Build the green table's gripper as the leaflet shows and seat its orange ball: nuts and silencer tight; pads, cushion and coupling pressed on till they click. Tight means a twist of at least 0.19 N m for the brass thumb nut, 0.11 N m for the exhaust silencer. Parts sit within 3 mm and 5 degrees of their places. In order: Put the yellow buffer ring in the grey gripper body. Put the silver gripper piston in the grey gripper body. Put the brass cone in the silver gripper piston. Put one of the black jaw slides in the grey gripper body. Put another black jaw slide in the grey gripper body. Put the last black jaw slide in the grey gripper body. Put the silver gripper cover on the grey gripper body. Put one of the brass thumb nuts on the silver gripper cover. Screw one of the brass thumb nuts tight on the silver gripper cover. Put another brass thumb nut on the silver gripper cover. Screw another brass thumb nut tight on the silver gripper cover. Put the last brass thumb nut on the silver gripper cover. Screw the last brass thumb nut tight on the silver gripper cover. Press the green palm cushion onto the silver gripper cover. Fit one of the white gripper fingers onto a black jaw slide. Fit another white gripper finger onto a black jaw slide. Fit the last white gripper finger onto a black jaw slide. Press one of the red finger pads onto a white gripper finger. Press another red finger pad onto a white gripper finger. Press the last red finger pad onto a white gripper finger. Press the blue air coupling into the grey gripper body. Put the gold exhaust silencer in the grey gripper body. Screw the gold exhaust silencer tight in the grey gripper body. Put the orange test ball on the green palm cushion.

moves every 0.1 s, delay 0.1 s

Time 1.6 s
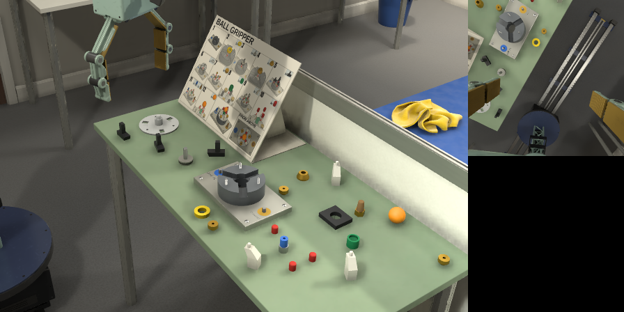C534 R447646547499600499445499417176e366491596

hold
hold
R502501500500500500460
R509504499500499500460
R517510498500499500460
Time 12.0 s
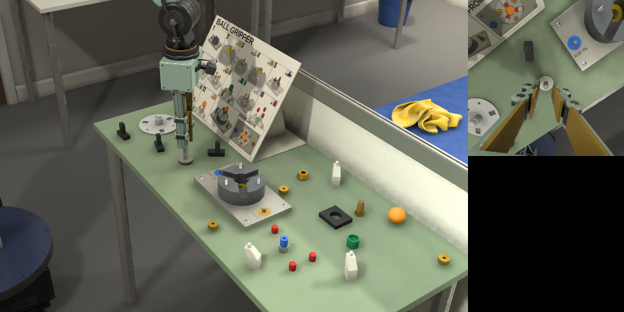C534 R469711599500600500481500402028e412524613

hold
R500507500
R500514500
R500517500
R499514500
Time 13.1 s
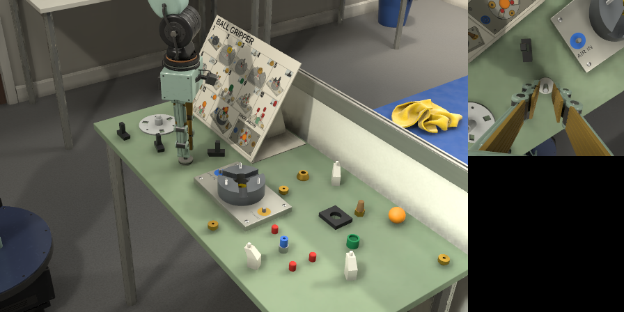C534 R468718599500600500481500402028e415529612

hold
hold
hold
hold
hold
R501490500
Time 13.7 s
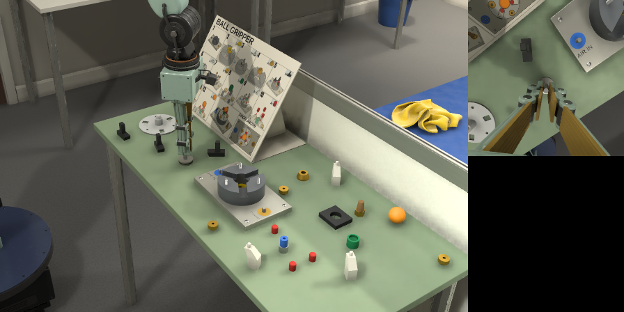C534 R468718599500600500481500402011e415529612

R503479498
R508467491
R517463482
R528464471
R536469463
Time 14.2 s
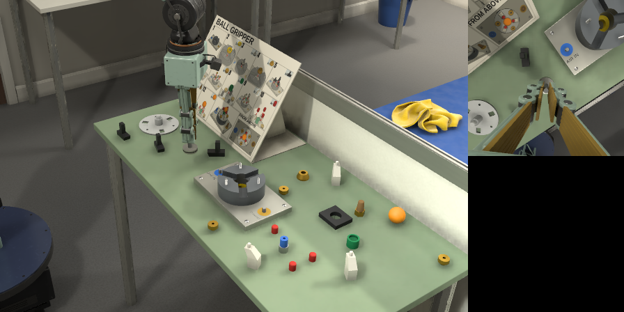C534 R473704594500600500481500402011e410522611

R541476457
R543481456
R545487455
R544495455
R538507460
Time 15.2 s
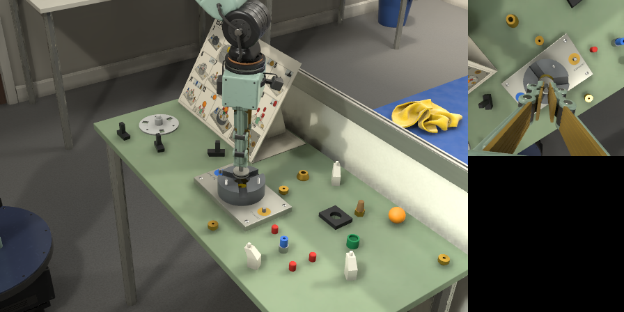C534 R506702560499600501481500402011e420544593

hold
hold
R501501500
R501503500
R500505500
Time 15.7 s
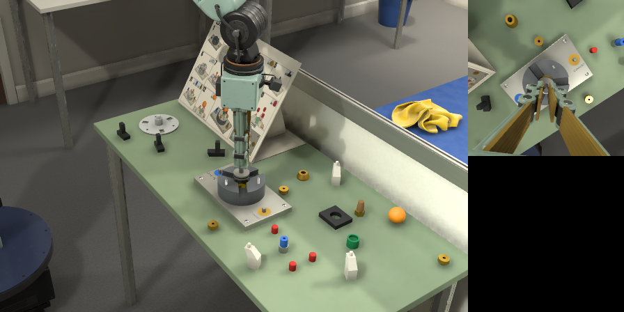C534 R506702560500600500481500402011e420544593

R500506500
R500505500
R500505500
R499506500
R500506500
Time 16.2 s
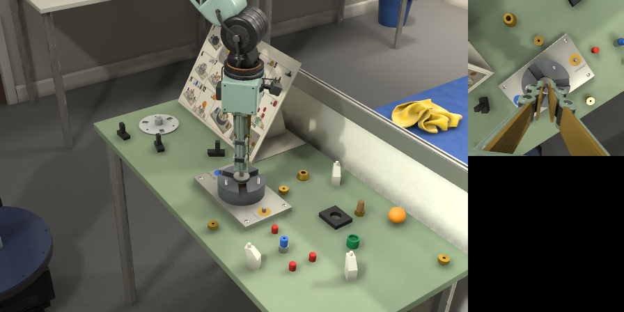C534 R506705560500600500481500402011e421546593

R500506500
R500505500
R500505500
R500505500
R500505500
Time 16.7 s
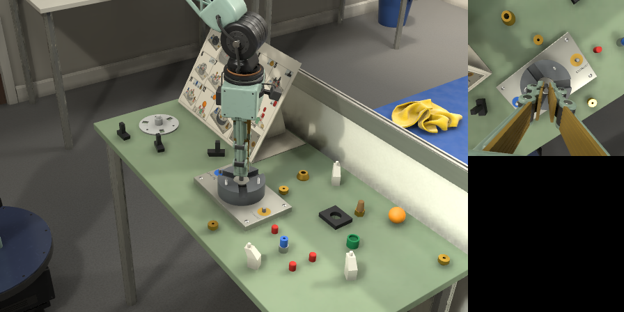C534 R506708560500600500481500402011e422547592

R500505500
R500505500
R500505500
R500505500
R500503500
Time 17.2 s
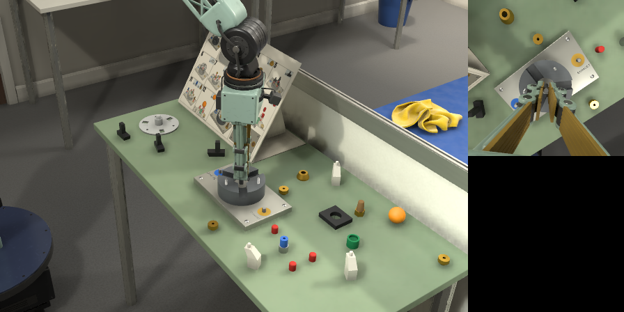C534 R506711560500600500481500402011e423549592

hold
R500501500
hold
R500501500500500500510
R500501500500500500509
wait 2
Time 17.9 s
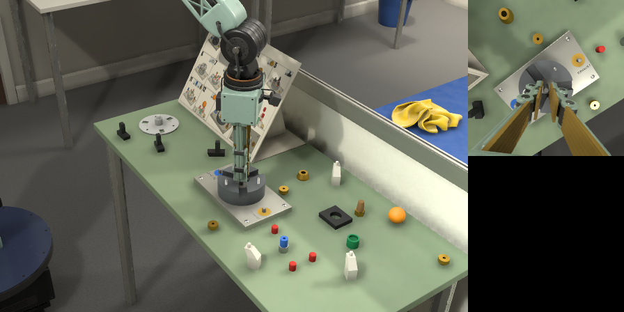C534 R506712560500600500481500402021e423550592

hold
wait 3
R500492500500500500529
R502483501
R511477506
R522479511
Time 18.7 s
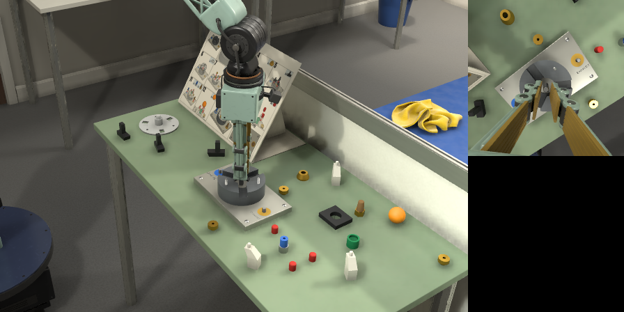C534 R506709560500600500481500402021e422548592

R534488518
R544497523
R550506526
R550512526
R549516525
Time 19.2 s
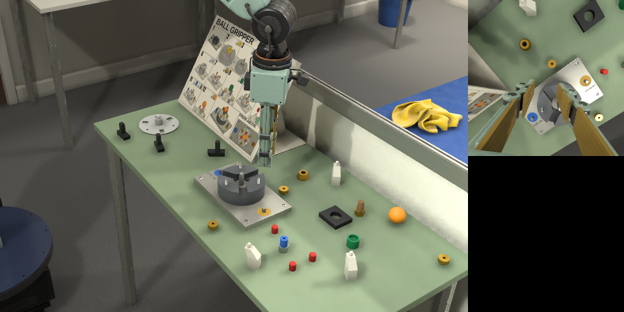C534 R524703570499600500481500402049e429557599

R547520524
R539524520
R529527515
R517526508
R508522503
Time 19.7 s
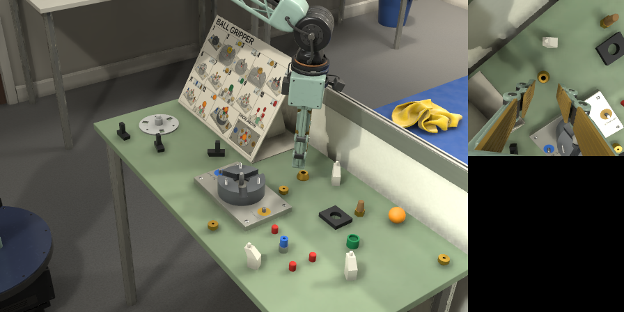C534 R545713581497600500481499402049e441584606

R502512500
hold
R500500500
hold
hold
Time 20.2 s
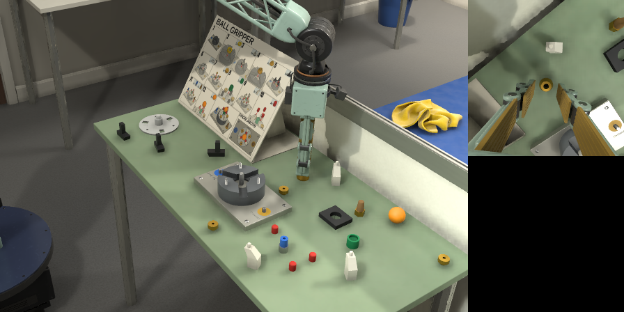C534 R547719582499600500481500402049e442588607

hold
R500507500
R500515500
R500519500
R500516500
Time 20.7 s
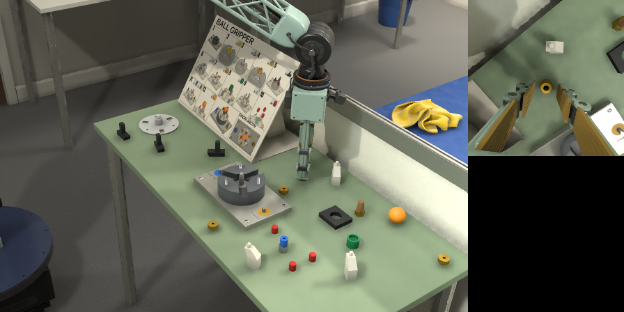C534 R547723582499600500481500402049e443589606

R500508500
R500503500
hold
R501501500500500500490
R501501500500500500490
R500502500500500500490
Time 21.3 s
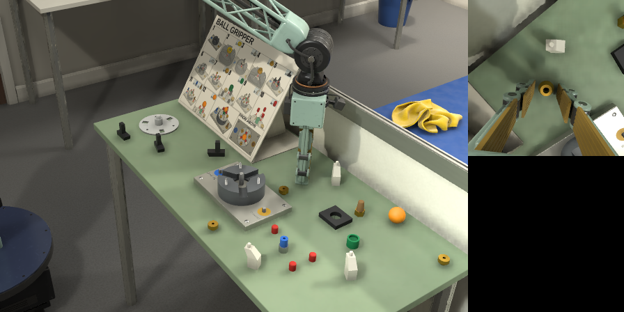C534 R547726582500600500481500402048e443592606

R500501500500500500482
hold
R500501500
hold
hold
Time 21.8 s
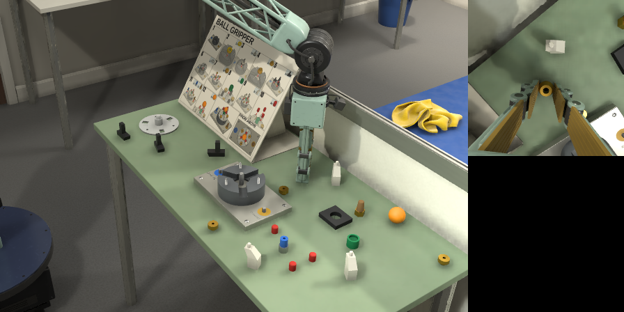C534 R548726582500600500481500402032e443592606

R499492500
R499483499
R496469497
R490462495
R477461489
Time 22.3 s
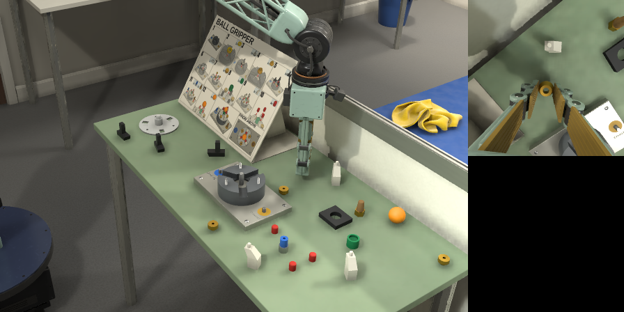C534 R546718581500600500481500402032e442586606

R465465483
R456474478
R452482476
R450490474
R451494475
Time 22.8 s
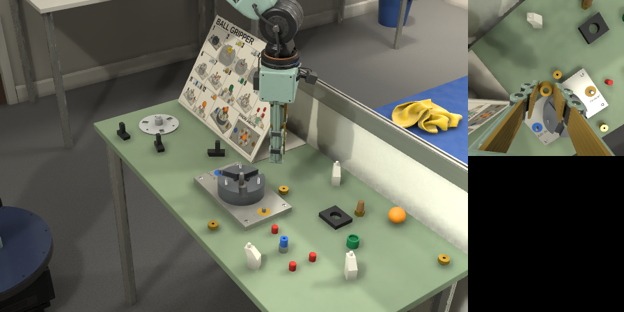C534 R526703571502600500481500402032e430558601

R456498477
R463503481
R474509486
R485511492
R494508496
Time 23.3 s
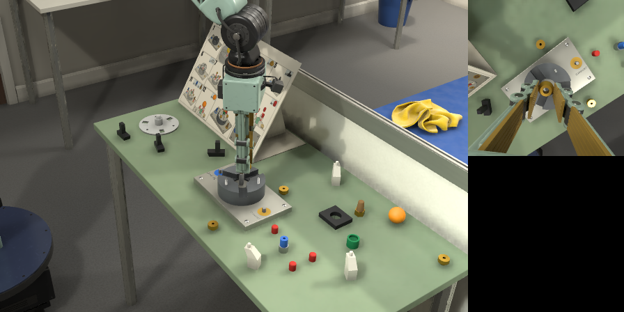C534 R507704561501600500481501402032e421545593

R498503499
hold
hold
hold
R500502500
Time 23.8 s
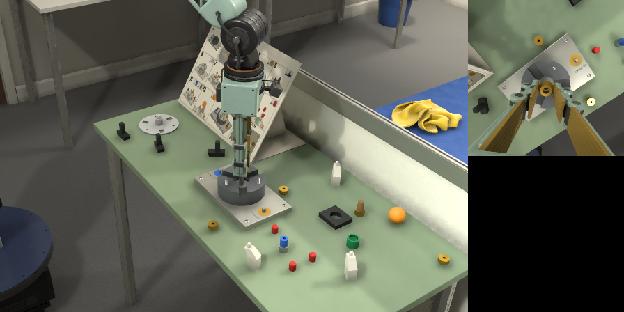C534 R506706560500600500481500402032e421546592

R500504500
R500506500
R500505500
R500505500
R500504500
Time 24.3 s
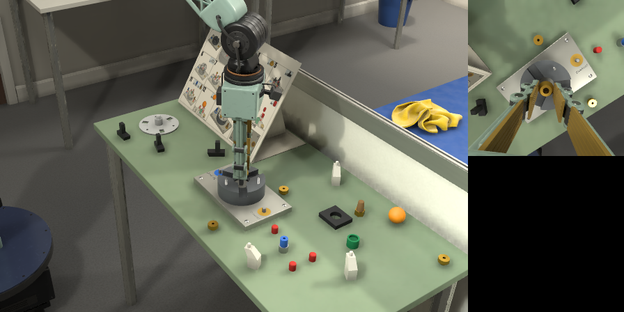C534 R506708560500600500481500402032e422548592

R500505500
R500505500
R500505500
R500504500
R500503500
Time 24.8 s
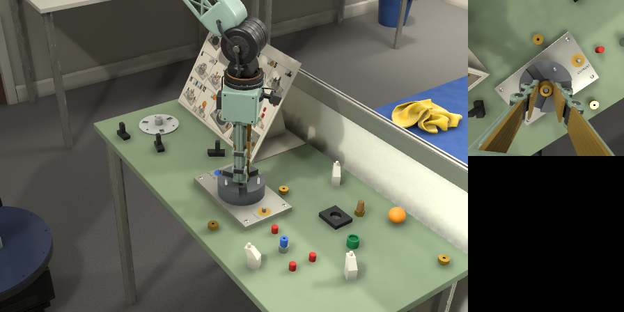C534 R506711560500600500481500402032e423549592

hold
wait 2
R500500500500500500510
R500500500500500500507
hold
hold
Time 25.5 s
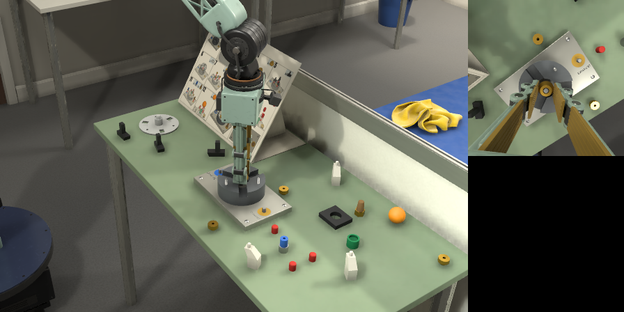C534 R506712560500600500481500402034e423550592

hold
hold
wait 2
R500492500500500500488
R499483502
R496477512500499500500
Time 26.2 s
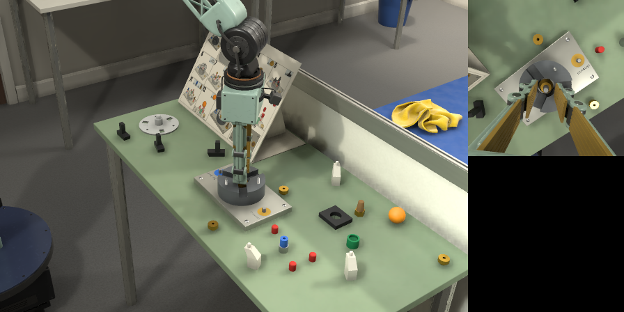C534 R506710560500600500481500402033e422549592

R492478525500498500500
R488485539500496500500
R485492548500494500500
R483500553500493501500
R482503554500493502500
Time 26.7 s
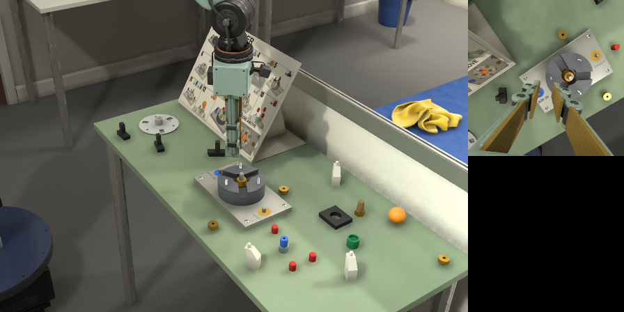C534 R500702578501600499488500401027e418537601

R482506553501493502500
R483509551501493501500
R485512544501494501500
R488514536501496501500
R493516523
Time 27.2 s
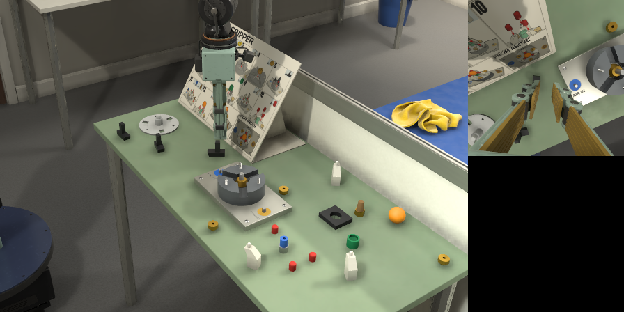C534 R492706604501600498499498400027e418530617

R496516512502499501500
R499510504
hold
R500500500
hold
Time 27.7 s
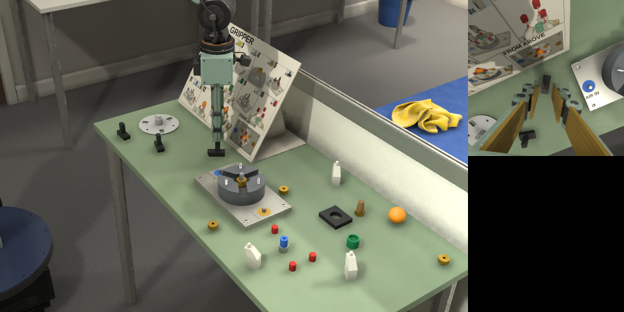C534 R490711608500600500501500400027e420533621

hold
hold
R500509500
R500518500500501500500
R500523499
R500518500
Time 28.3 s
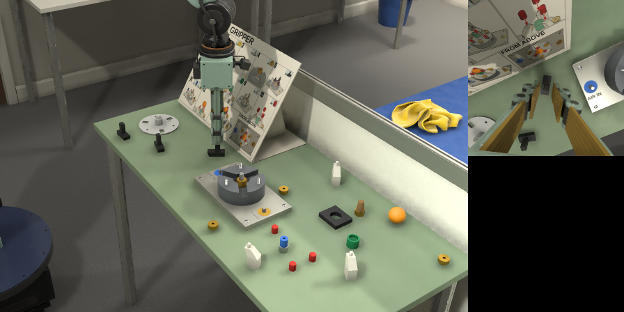C534 R490715608500600500500500400027e422535620

R500510500
hold
hold
R500500500500500500473
hold
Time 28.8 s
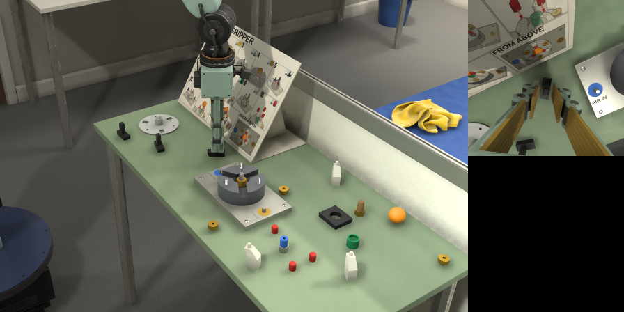C534 R490720608500600500500500400027e424539620

hold
hold
hold
hold
hold
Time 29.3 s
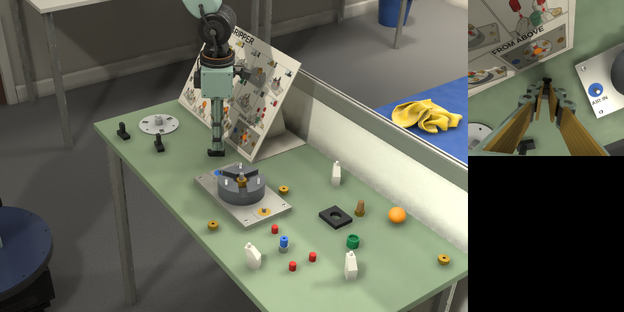C534 R490720608500600500500500400011e424539620

hold
R501490499
R502480498500498500500
R505468491500495500500
R510464482500491500500
R517464469500487500500
R523469460500483501500
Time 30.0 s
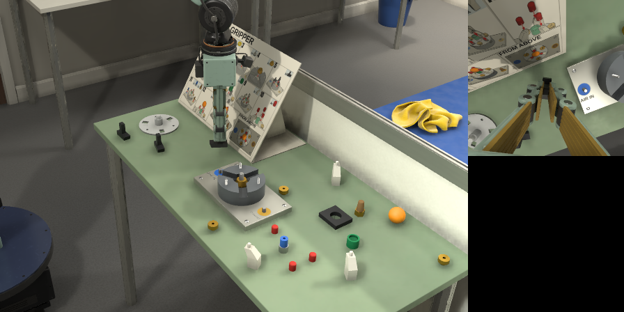C534 R493709604500600500507500400011e419532618

R528476453500481501500
R529480450500480500500
R530487448499481499500
R530495449499482498500
R525508457499485498500
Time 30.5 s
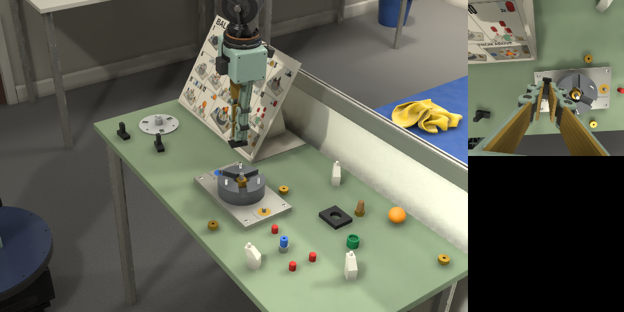C534 R506696581498600501540502408011e419537605

R519519467498489498500
R511524481498494498500
R505521491498497498500
R501513498
hold
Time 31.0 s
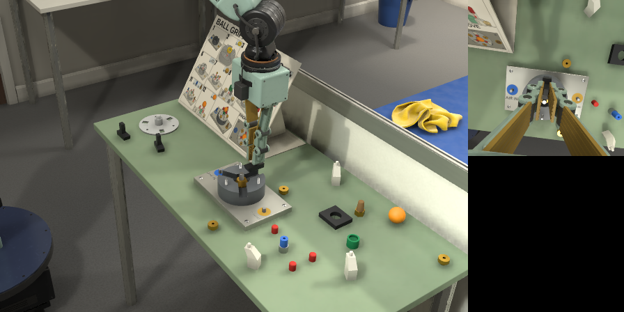C534 R515703566499600501555501417011e425550596

hold
hold
hold
R500502500
R500504500
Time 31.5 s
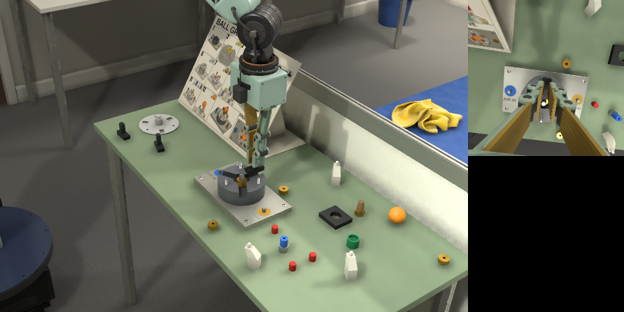C534 R515705566500600500555500417011e425550597

R500505500
R500505500
R500504500
R500504500
R500504500
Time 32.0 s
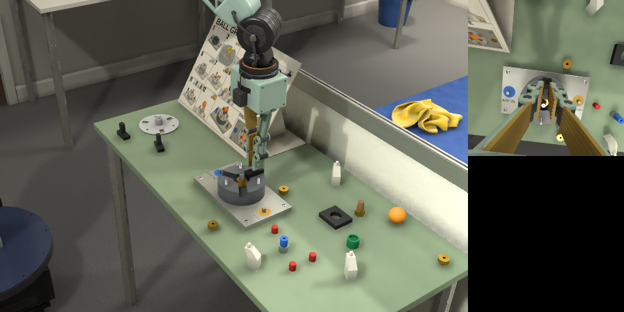C534 R515707566500600500555500417011e426552596

R500504500
R500505500
R500504500
R500502500
hold
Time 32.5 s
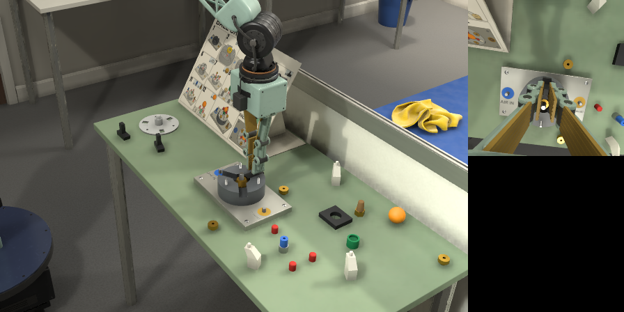C534 R515710566500600500555500417011e426553596

hold
R500501500500500500510
R500501500500500500508
hold
hold
hold
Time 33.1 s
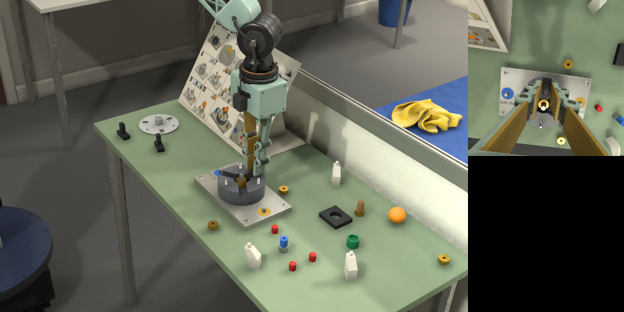C534 R515710566500600500555500417019e426553596

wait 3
R500491500
R499480500500500500508
R497468502500502500500
R493465506500506500500
R480470516500514501500
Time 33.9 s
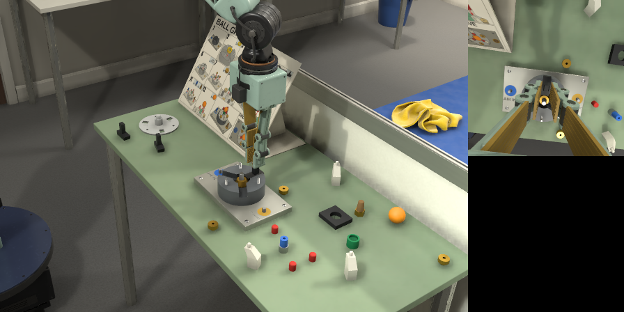C534 R514703566501600500554499416021e424548597

R467478525500521501500
R460489531500527501500
R458496533501531501500
R459502532501533501500
R460504530501533502500
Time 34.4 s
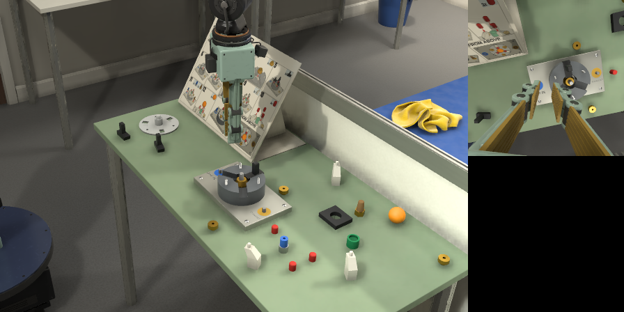C534 R498693579502600499517499401027e413529605

R462505528501533502500
R464507528502532502500
R464507528502532502500
R464509528502533502500
R463509529501533502500
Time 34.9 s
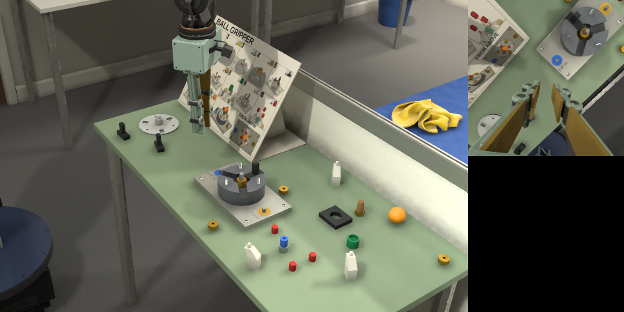C534 R478696594502600499458500409027e407518613

R461511529501532502500
R460513531501532501500
R459515531501531501500
R462518529501525502500
R469521523501519502500
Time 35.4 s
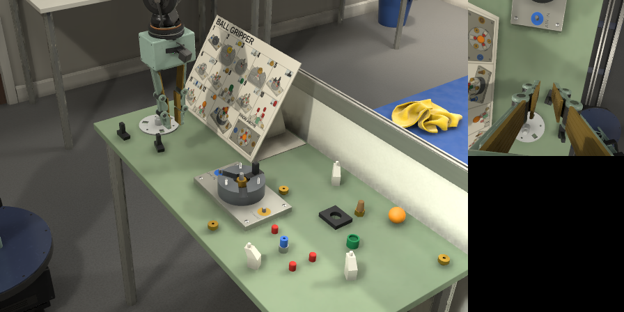C534 R458702610502600499414501448027e403513621

R481521515501512502500
R490518507501506501500
R496511502
hold
hold
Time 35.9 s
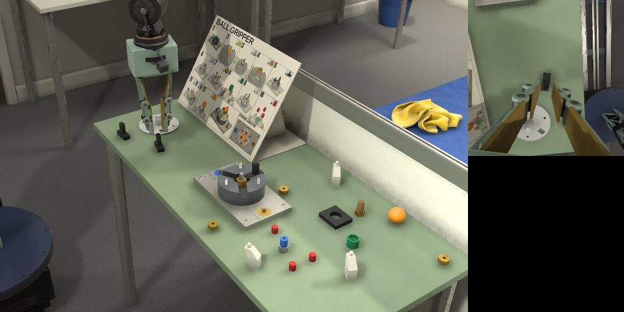C534 R448711617501600499406500467027e407516624

hold
R500510500
R500519500
R501523500
R500517500
